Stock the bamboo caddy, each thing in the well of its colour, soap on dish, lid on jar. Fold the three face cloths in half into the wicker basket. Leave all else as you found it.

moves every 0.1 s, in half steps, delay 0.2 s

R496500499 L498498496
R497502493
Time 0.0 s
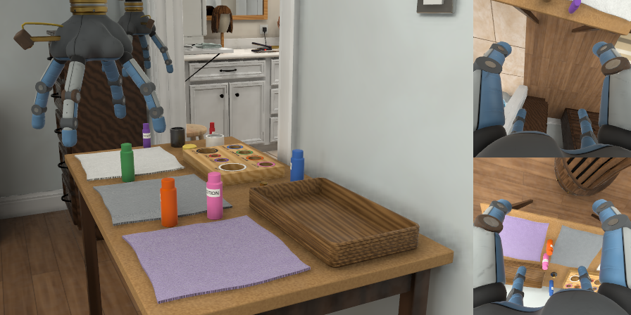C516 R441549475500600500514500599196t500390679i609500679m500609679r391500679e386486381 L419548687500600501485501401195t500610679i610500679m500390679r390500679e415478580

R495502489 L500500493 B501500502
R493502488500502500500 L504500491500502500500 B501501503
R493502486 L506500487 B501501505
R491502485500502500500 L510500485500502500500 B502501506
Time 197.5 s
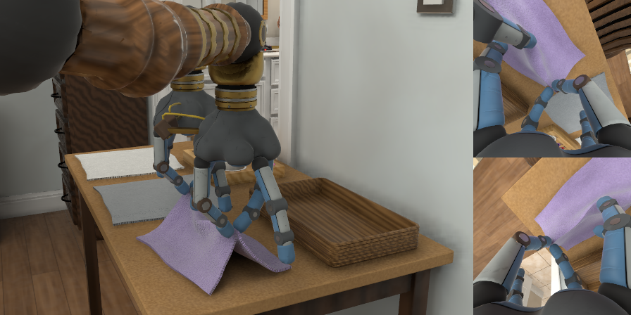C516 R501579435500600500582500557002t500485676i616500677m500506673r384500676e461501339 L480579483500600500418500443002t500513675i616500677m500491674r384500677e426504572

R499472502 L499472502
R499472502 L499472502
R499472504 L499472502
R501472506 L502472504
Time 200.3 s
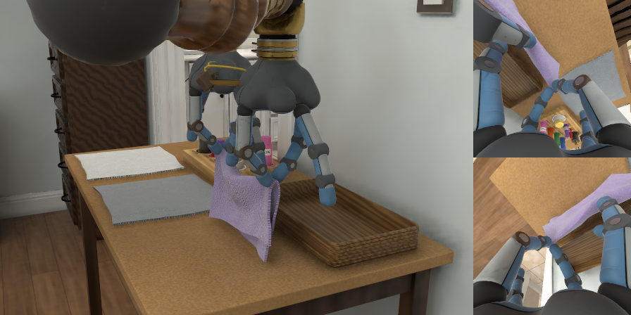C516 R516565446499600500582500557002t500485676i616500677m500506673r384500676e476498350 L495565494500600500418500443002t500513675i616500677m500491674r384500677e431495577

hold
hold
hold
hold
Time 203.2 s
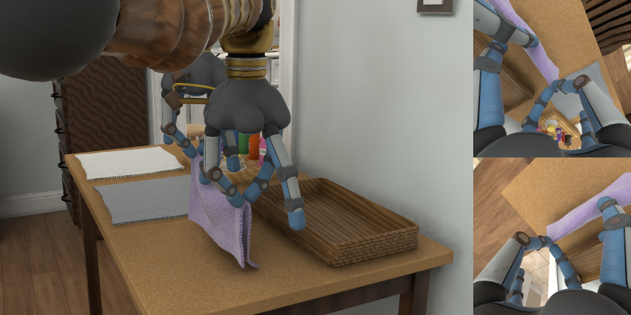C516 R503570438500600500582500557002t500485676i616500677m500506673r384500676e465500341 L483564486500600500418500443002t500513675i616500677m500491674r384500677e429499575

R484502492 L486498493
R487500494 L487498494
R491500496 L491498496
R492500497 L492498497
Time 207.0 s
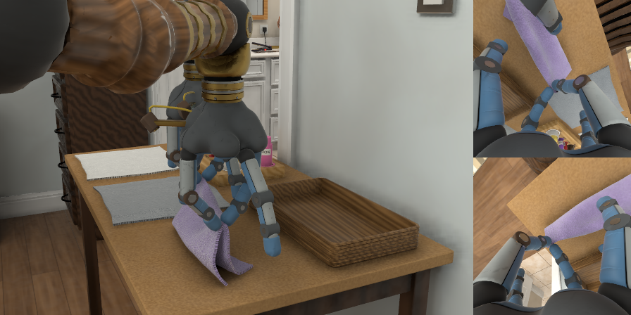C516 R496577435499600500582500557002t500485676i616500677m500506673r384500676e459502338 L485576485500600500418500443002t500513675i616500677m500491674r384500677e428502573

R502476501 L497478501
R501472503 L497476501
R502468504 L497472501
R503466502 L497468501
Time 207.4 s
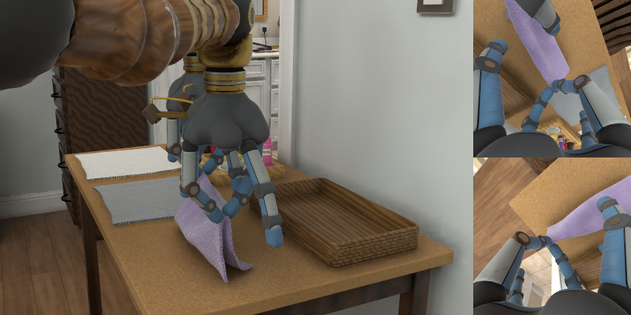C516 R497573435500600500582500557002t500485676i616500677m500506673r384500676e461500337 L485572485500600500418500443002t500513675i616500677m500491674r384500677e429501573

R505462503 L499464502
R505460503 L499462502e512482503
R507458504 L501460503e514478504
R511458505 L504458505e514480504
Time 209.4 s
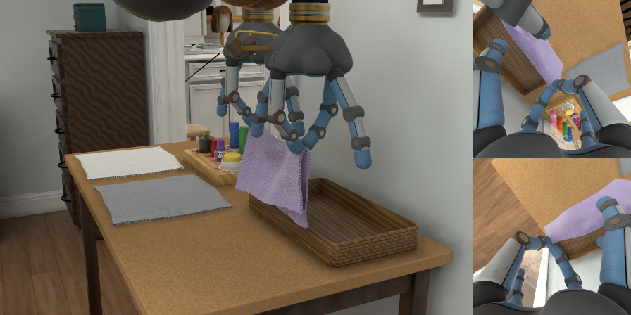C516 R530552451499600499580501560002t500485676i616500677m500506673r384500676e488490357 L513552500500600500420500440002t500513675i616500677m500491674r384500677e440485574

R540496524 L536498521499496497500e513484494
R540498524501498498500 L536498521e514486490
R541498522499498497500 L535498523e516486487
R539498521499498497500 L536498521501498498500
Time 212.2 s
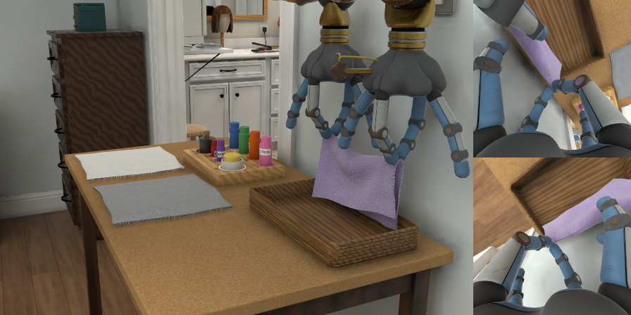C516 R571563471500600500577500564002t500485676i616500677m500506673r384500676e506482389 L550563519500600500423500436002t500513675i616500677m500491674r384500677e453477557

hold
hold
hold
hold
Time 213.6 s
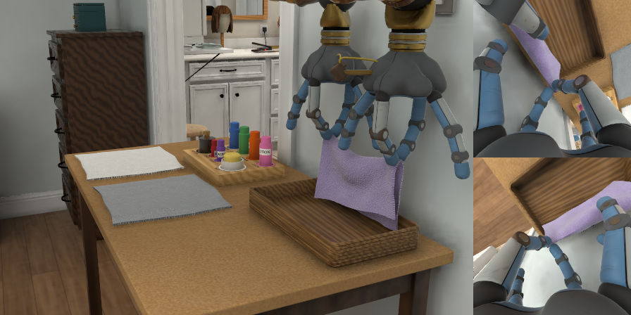C516 R571564471500600500576500564002t500485676i616500677m500506673r384500676e506483390 L551565520500600500424500436002t500513675i616500677m500491674r384500677e453477556

R496510502 L493512500
R496510502501498498500 L488510497501498498500
R496510502501498498500 L484508495501498498500
R496510499500498500500 L482506495500498500500
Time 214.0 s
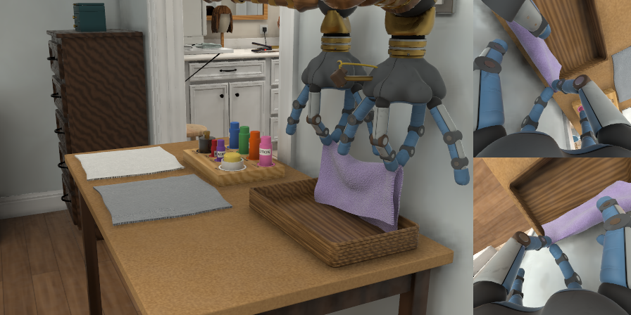C516 R571567471500600500576500565002t500485676i616500677m500506673r384500676e505484390 L550568519500600500424500434002t500513675i616500677m500491674r384500677e453479555

R497510501498498499500 L480506494
R497510501498498499500 L483508493500498500500
R497510501500496500500 L484510495500496500500e501502496
R498510499 L484510495
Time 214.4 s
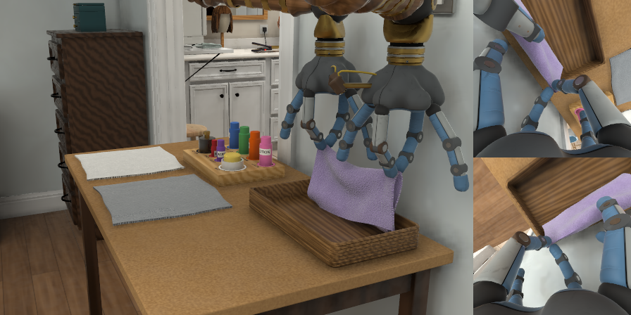C516 R571570471500600500575500567001t500485676i616500677m500506673r384500676e505485391 L547570518500600500425500433002t500513675i616500677m501491674r384500677e451481557

R497510501 L486510496500498500500
R497510501501498498500e504498512 L486510496
R497510501 L486510496500498500500
R497508501500498500500 L486512496
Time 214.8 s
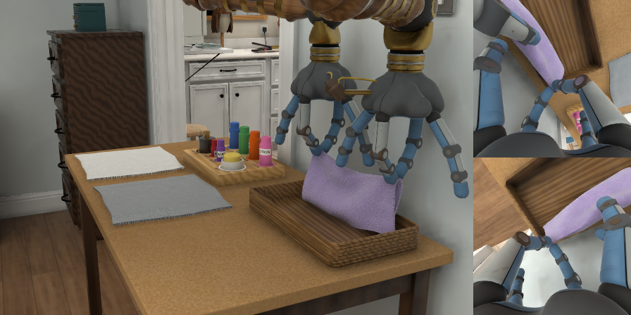C516 R571573471500600500573500568001t500485676i616500677m499506673r384500676e504486391 L545572517500600500427500432002t500513675i616500677m501491674r384500677e450483558

R496508502500498500500 L488510497500498500500
R497504501 L491506499
R497502498 L493502500
hold
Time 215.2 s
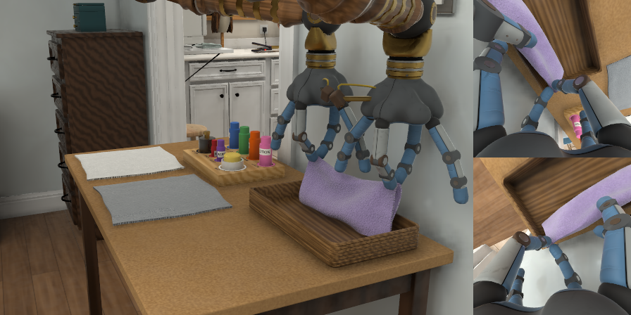C516 R571575471500600500572500569001t500485676i616500677m499506673r384500676e504486392 L543575516500600500428500431002t500513675i616500677m501491674r384500677e449484558

R497498501 L496498499
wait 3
R494498501 L496498502
L494500501
R492500497 L493500500
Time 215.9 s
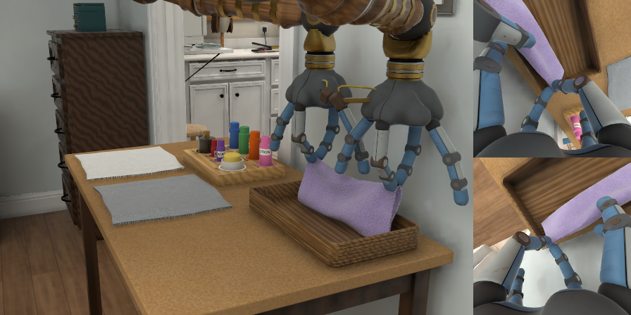C516 R571575471500600501572500569001t500485676i616500677m499506673r384500676e504486392 L543575515500600500428500431002t500513675i616500677m501491674r384500677e449485558

R491500496 L491500499
R486500496500498500500 L489502498
R483500496 L486504496
R480502494 L483504496
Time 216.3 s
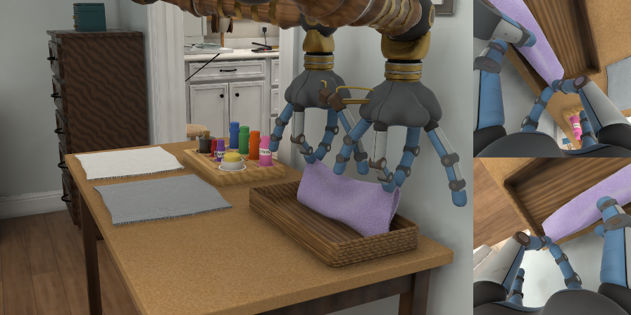C516 R570576471500600501572499569001t500485676i616500677m499506673r384500676e503487390 L542576515500600501428500431002t500513675i616500677m501491674r384500677e448485559

R478504493 L483506496
R478504493 L482508495
R477504492 L482508495
R477504492 L483508496
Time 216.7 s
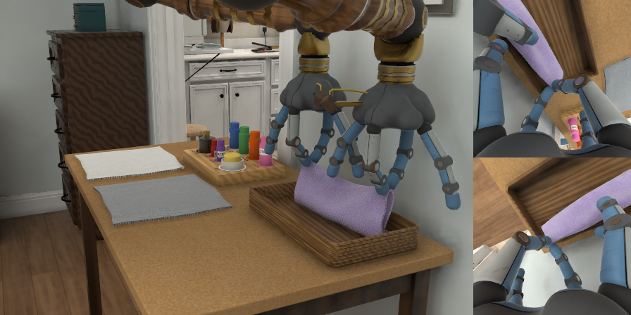C516 R566577469500600501572499570001t500485676i616500677m499506673r384500676e501489387 L539577514500600500428500431002t500513675i616500677m501491674r384500677e446488560

R477506492 L482508495
R477506492499502502500 L482508495
R478508490e497504493 L483510496499502502500
R478508493500504500500e497504493 L484510495499504502500e499500497
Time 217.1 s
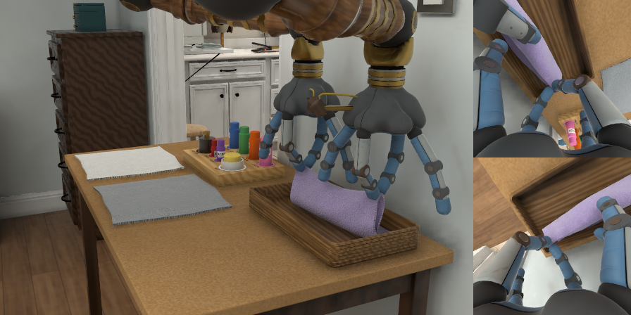C516 R561578467500600501572499569001t500485676i616500677m499506673r384500676e499492383 L536580513500600501428500431002t500513675i616500677m501491674r384500677e444490561

R478508493500504500500 L484510495500504500500
R478510493500504500500 L484508495498504499500
R479512491500504500500 L483512493498504499500
R480512494500504500500 L483512496500504500500
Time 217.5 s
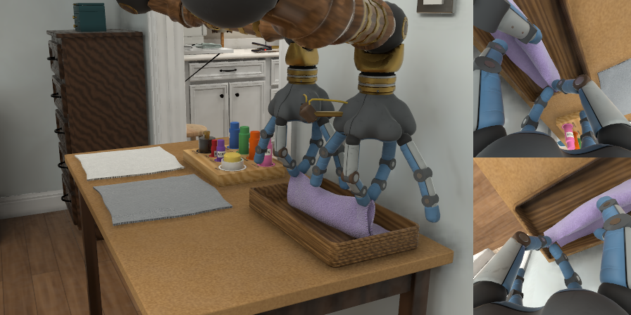C516 R557581465500600500574500567001t500485676i616500677m500506673r384500676e497493380 L533582512500600500426500433002t500513675i616500677m501491674r384500677e443491562

R480514494499504502500 L486512496500504500500
R483514493497504501500 L486512496500504500500
R483514493498504499500 L485512497500504500500
R482514495500504500500 L485512497500504500500
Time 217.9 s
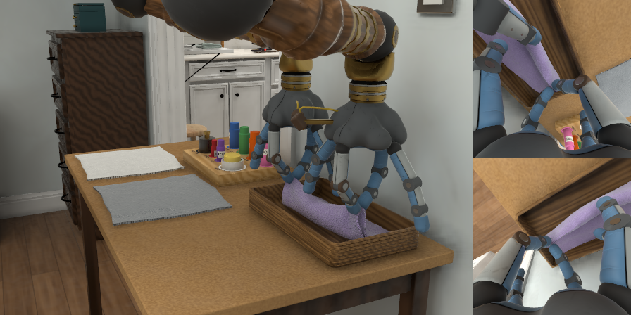C516 R553584463499600500576500565001t500485676i616500677m500506673r384500676e494496378 L530585510500600500424500435002t500513675i616500677m500491674r384500677e441493563

R480514494500504500500 L486512496500504500500
R483514493 L487510494500504500500
R484512495500502500500 L486510496
R486510496500504500500 L488510497498502499500
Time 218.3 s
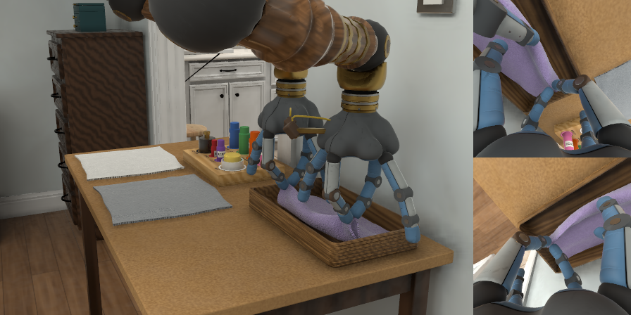C516 R550588462500600500578500563001t500485676i616500677m500506673r384500676e492499377 L527589509500600500422500438002t500513675i616500677m500491674r384500677e440495563

R488510497 L489508498498504499500
R489508498500502500500 L489506498
R491506496 L491504499
L496502499
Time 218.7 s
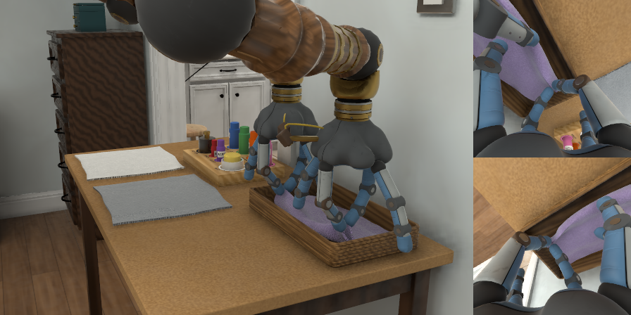C516 R548591461500600500579500561001t500485676i616500677m500506673r384500676e490501376 L525591508500600499420500439002t500513675i616500677m500491674r384500677e439497563

R496500499 L497500501
hold
hold
hold
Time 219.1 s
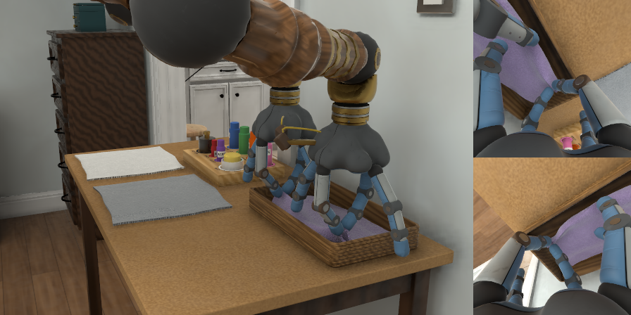C516 R547592461500600500579500561001t500485676i616500677m500506673r384500676e489501375 L525592508500600499420500439002t500513675i616500677m500491674r384500677e438497563

R501496503t500508496i502500499m500493495r498500499 L499496502t500495497i503500499m500508495r497500499
R503496502t500501499i513500493m500504500r487500494 L502496504t500502500i514500493m500498500r486500492
R503496502t500492501i521500488m500516504r478500487e511490509 L504496505t500510503i521500487m500487504r479500488
R502496504t500489503i523500486m500519506r479500487 L503496502500502500500t500513504i524500484m500484505r479500487
R501496503t500489503i519500486m500518506r484500489 L502496501i518500487m500485505r481500487
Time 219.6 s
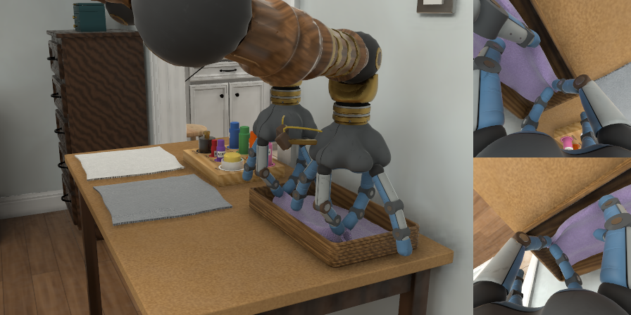C516 R548591461500600500579500561006t500484676i626500671m500509674r373500671e490500376 L526591509500600499421500439007t500515676i627500672m500489674r373500671e439497563

Rt500495502i512500491m500509503r489500491 Li512500491r488500491
Rr493500494 Lm500497501
hold
Rr497500497
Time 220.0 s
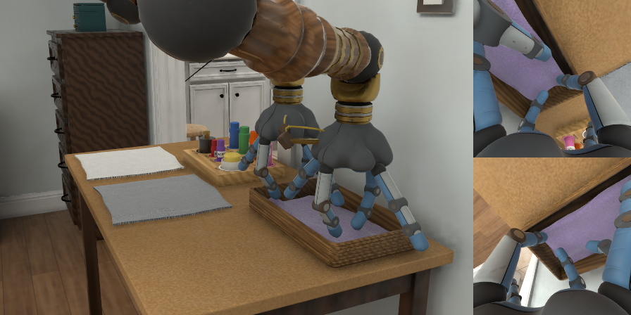C516 R548591461500600500579500561033t500474679i646500657m500526679r358500661e491500376 L526591509500600499420499440032t500526679i645500658m500474679r355500658e439496562

Rr497500497
Lr498500498
Rr497500497
Rr497500497
Rr497500497
R497496501r497500497
R497494501498502499500r497500497 L497496501
R497492501 L497494501
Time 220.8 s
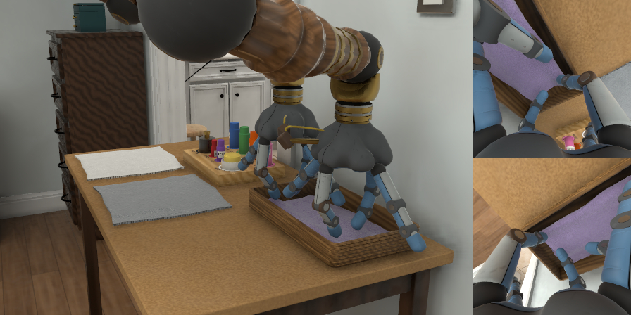C516 R548591461500600500579500561033t500474679i646500658m500526679r361500664e491500376 L526591509500600499420499440032t500526679i646500657m500474679r356500659e439496562

R497488501 L497488501e509490501
R497484501 L497482501
R497480501500502500500r494500495 L497476501
R497478501 L496470502
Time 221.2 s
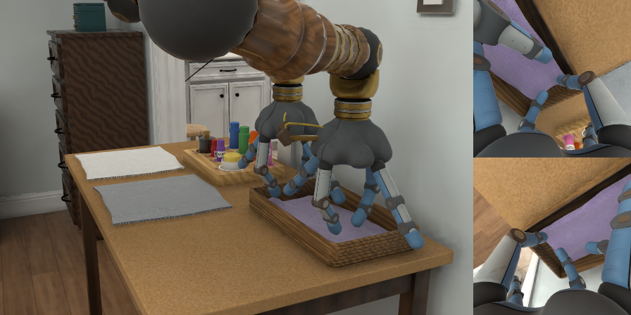C516 R548589461500600499580500560033t500474679i646500658m500526679r363500665e491500376 L526589508500600500420500440032t500526679i646500657m500474679r356500659e440495564

R497476501500502500500 L496462502
R499476502r495500496 L497456501
R500478500500502500500r495500496 L496452502
R497478501500504500500r495500496 L496448507t500502500m500497500e508476513
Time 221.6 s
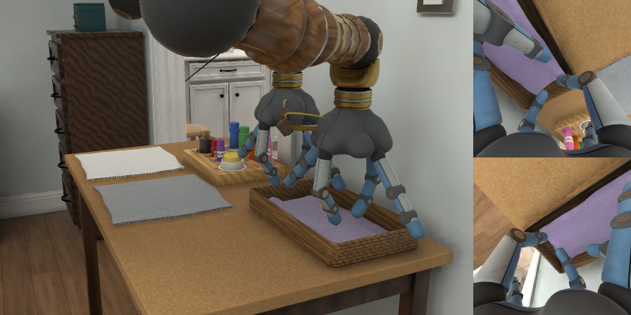C516 R548584461500600499581500559033t500474679i646500658m500526679r360500663e491498375 L526581509500600500420500440032t500526679i646500657m500474679r356500659e440493566

R497476501r496500496 L491448518t500508500m500492500
R497478501r497500497 L485452531t500513500m500487500
R497480501500502500500 L477468542t500517500m500483500
R496482502 L473482552t500518500m500481500
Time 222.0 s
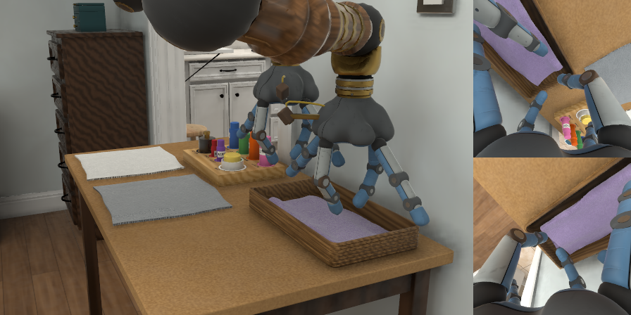C516 R548580461500600499582500557033t500474679i646500658m500526679r356500659e492497374 L525571512500600500420500440045t500533679i646500657m500468679r356500659e439489572

R497486501 L470494557502502501500t500518500m500480500e474496540
R497492501 L470498560t500513500m500485500
L470498560
R497496501 L470498557499500502500
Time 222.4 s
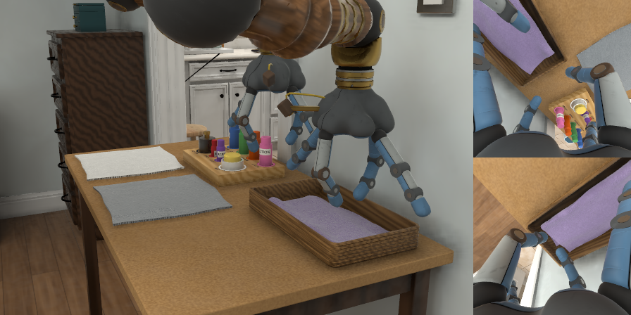C516 R548577461500600500582500557033t500474679i646500658m500526679r354500658e492497373 L519568524501600500419501441088t500554679i646500657m500446679r356500659e432489582

L463500552
L457500548e461502537
Re507494504 L449500541e460500536
L445498533
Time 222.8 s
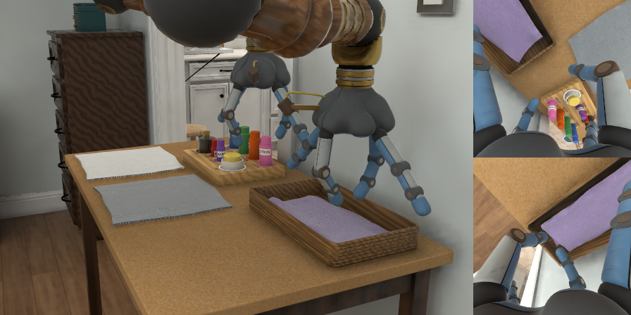C516 R548577461500600500582500557033t500474679i646500658m500526679r354500658e492497373 L511569536500600500419500441095t500557679i646500657m500443679r356500659e422491591

L439498524
L437498519
L437500516502502501500
L436500513e455504525
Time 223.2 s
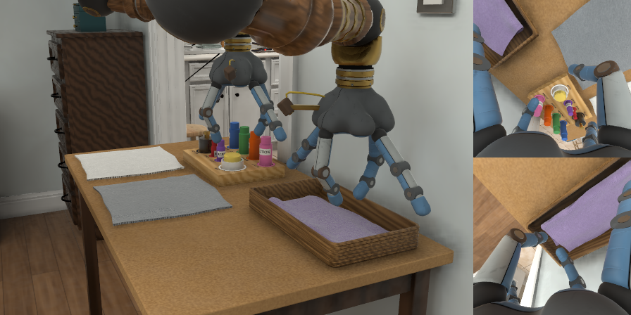C516 R548577461500600500582500557033t500474679i646500658m500526679r354500658e493496373 L499568542500600500419500441095t500557679i646500657m500443679r356500659e410493598

L435498515
L437498516499500502500
L436500513
L436500513
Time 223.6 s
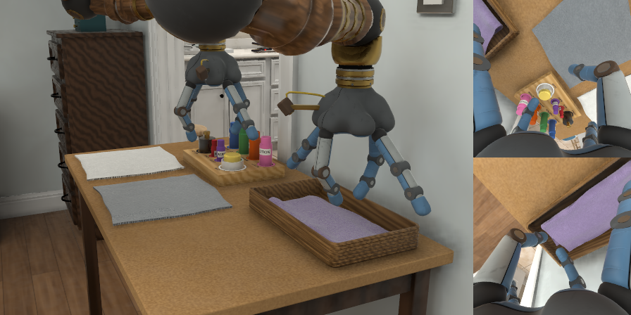C516 R548577461500600500582500557033t500474679i646500658m500526679r354500658e493496373 L485568545501600500419501442095t500557679i646500657m500443679r356500659e398495604

L435498515e454498520
L435498515
L438498514
L439500513501502503500
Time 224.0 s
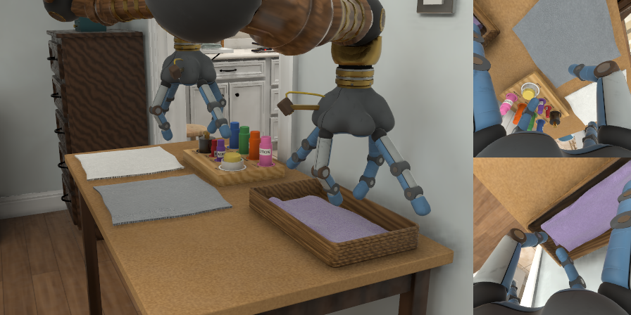C516 R548577461500600500582500557033t500474679i646500658m500526679r354500658e493496373 L471568548501600500419501442095t500557679i646500657m500443679r356500659e385496609

L442500512
L446500513
L452498511500500500500
L456498509e466490511
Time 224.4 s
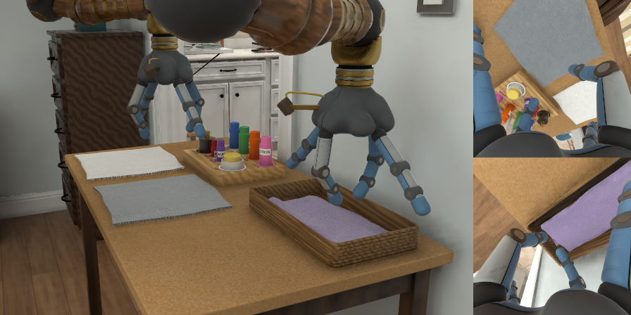C516 R548577461500600500582500557033t500474679i646500658m500526679r354500658e493496373 L459568551500600500418500442095t500557679i646500657m500443679r356500659e373496611

L461500508
L468500508
L475498505
L482498502
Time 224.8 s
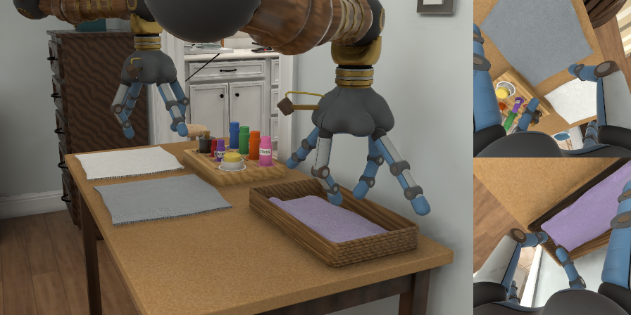C516 R548577461500600499582500557033t500474679i646500658m500526679r354500658e493496373 L450568553501600500418501443095t500557679i646500657m500443679r356500659e365494614

L487500501
L493500500
L496498499
hold
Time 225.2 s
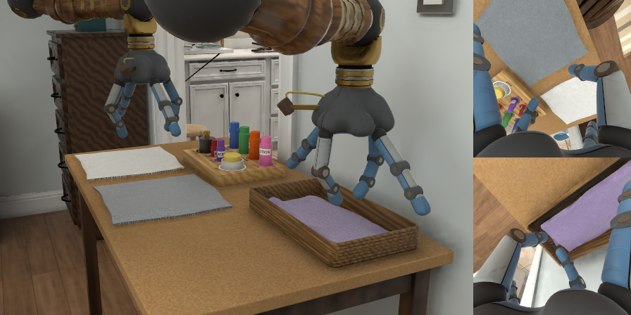C516 R548577461500600499582500557033t500474679i646500658m500526679r354500658e493496373 L448568554500600500418500443095t500557679i646500657m500443679r356500659e363494614

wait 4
L499500497
hold
R499500497
hold
R498498499
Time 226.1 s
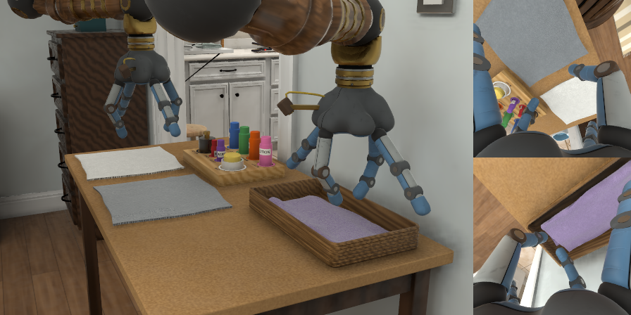C516 R548577461500600499582500557033t500474679i646500658m500526679r354500658e493496373 L448568553500600500418500442095t500557679i646500657m500443679r356500659e363494614

R497498501t500506500m500494500
R498500503
R500502507501502498500t500506500
R504506512501504498500t500506499m500494499
R508510517500504500500t500505498i499500500m500494497r501500501
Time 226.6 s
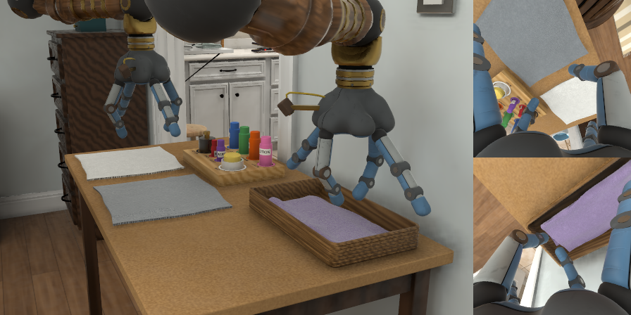C516 R548577462500600500582500557023t500479679i646500658m500521679r354500658e493496374 L448568553500600500418500442095t500557679i646500657m500443679r356500659e363494614

R509512523500504500500t500503500i500500499m500497500r499500500
R507512526500506500500t500503499i500500499m500495498r501500501
R509514527500506500500t500507497i499500500m500490495r505500504
R509514527501506498500t500499500i503500497m500500501r501500500
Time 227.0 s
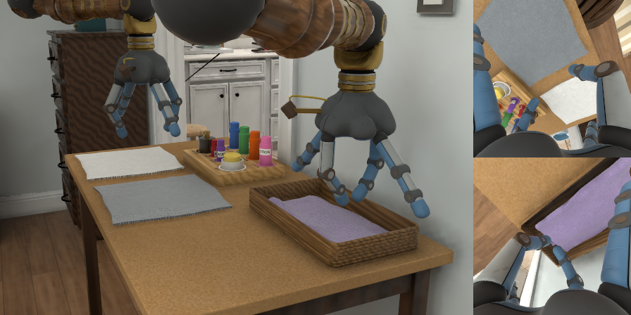C516 R550580466500600500584500554013t500484678i641500662m500516678r354500657e494497380 L448568553500600500418500442095t500557679i646500657m500443679r356500659e363494614

R509514527501506498500t500498501i503500498r496500496
R510514525501506498500r493500494
R510514525501506498500i505500496
R510516525501506498500i505500495
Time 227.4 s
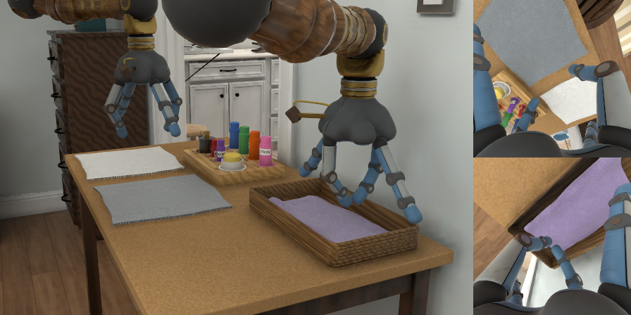C516 R553583472500600500587500550011t500485678i640500663m500515678r359500662e496498387 L448568553500600500418500442095t500557679i646500657m500443679r356500659e363494614

R509518523501506498500
R506522516500506500500
R502526508i503500497e504502524
R499526504501504498500i503500497e501504517
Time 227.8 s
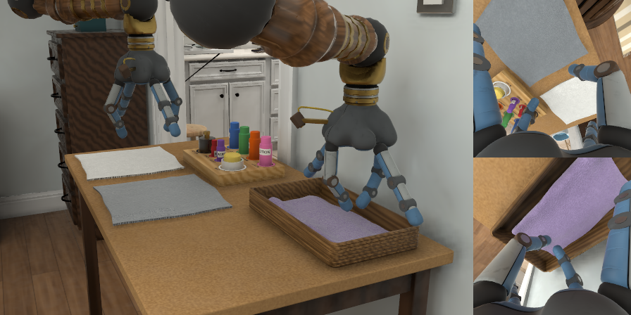C516 R555588478500600500589500545013t500484679i642500661m500516679r354500658e497499393 L448569554500600500418500442095t500557679i646500657m500443679r356500659e363494614

R498524499501506498500i503500497e497506512
R498518499
R498510499i503500497
Ri503500497
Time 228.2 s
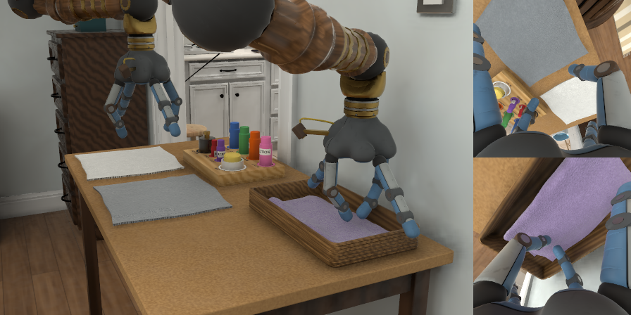C516 R555594479500600500591500542013t500484679i640500663m500516679r354500658e496500396 L448568553500600500418500442095t500557679i646500657m500443679r356500659e363494614

Ri503500497
R498498499i504500497
hold
hold
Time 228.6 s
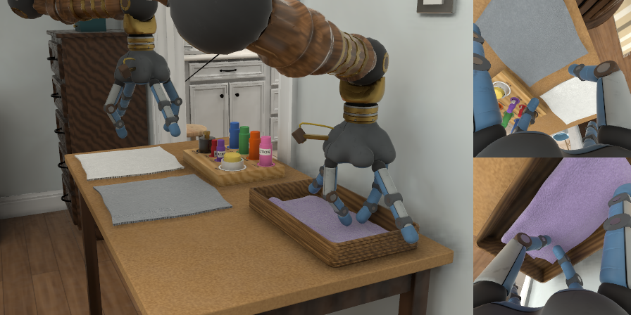C516 R555595479500600500591500542013t500484679i637500665m500516679r354500658e496500396 L448569554500600500418500442095t500557679i646500657m500443679r356500659e363494614

R498500499i505500496
R498502499i505500496
R498502499i504500496
R498502499
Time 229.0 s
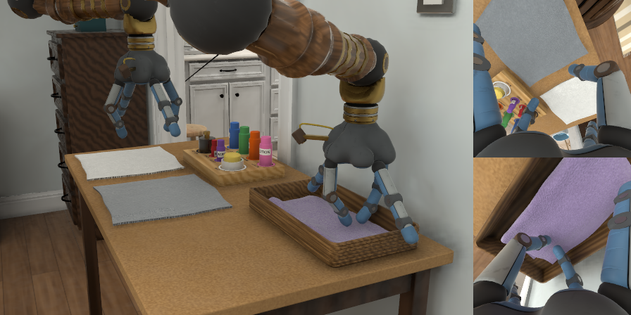C516 R555595479500600500591500542013t500484679i643500660m500516679r354500658e496500396 L448569553500600500418500442095t500557679i646500657m500443679r356500659e363494614

R498502499i503500497
R498502499i503500497
R498502499i503500497
R497504498i503500497
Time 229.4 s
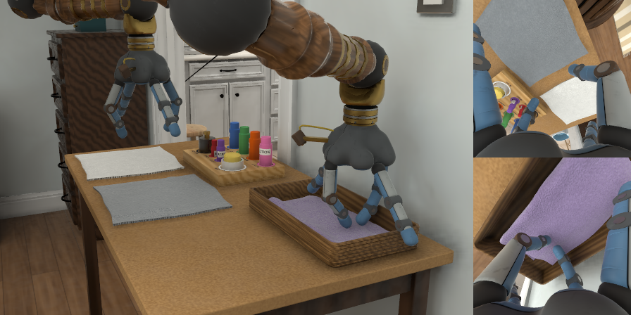C516 R555596479500600500591500542013t500484679i643500661m500516679r354500658e496500396 L448569553500600500418500442095t500557679i646500657m500443679r356500659e363494614

R498504496
R499502497i503500497
R498502499
R498504499
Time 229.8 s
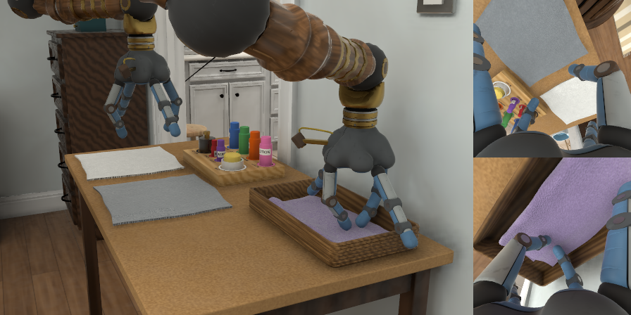C516 R555597479500600500591500542013t500484679i641500662m500516679r354500658e495501396 L448568553500600500418500442095t500557679i646500657m500443679r356500659e363494614

R498504499i503500497
R498504499i503500497
R498504499i503500497
R498506499t500499501i503500497
